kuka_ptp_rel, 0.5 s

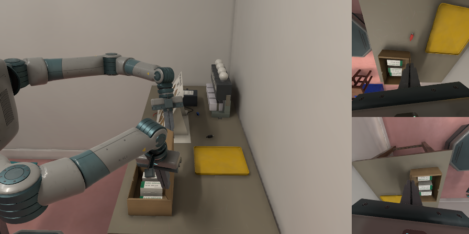R joints 85 36 -83 84 94 -73 -27, 720 -142 180, 12 36 -92, -96 28 -2, 2. L joints 85 39 -84 83 -83 73 -33, 723 185 181, 12 -36 -93, 96 26 2, 2. Torso joints 640. Base. Camera 776 -962 817, -2 90 -43, 100 3 0

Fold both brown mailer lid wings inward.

R: PTP_REL {A1 2.56, A2 1.52, A3 -4.29, A4 10.66, A5 -9.58, A6 3.36, A7 32.57}
R: GRIP(0.0)
L: PTP_REL {A1 2.06, A2 2.03, A3 -3.39, A4 11.24, A5 -9.88, A6 -3.57, A7 32.42}
L: GRIP(0.4)
SET_torso({t1 -3.7})
